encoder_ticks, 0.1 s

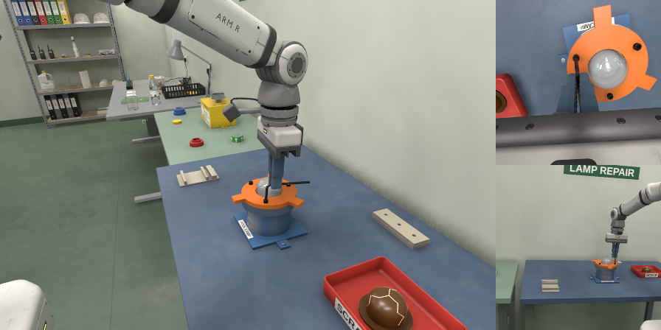R joints -15 31 87 1 64 21, 613 155 139, -5 1 -100, 12 99 0, 4. Torso joints 434. Camera 385 -311 419, 31 85 -42, 93 -36 -4
1875,2405,3039,2061,2777,2290,4,434

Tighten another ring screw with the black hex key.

1867,2381,3042,2052,2774,2167,0,434
